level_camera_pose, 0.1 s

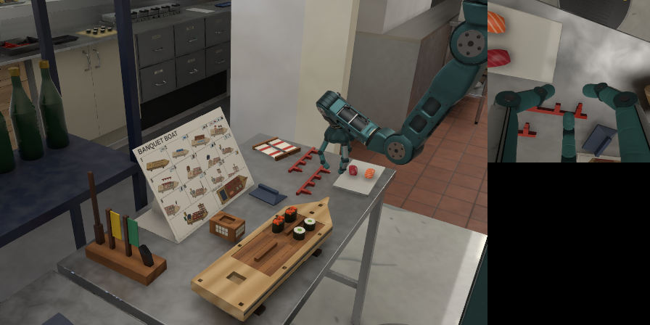R 333 725 1379, 2 100 -8, -72 -4 -69, 47, tips 0 -32 152, 28 16 153, -27 16 153. Base. Camera 831, 1 46 89, 100 -2 0
R583681595502600492428496431047t500500500i500500500m500500500 B500500500

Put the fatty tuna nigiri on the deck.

R594682607502600499414501448047
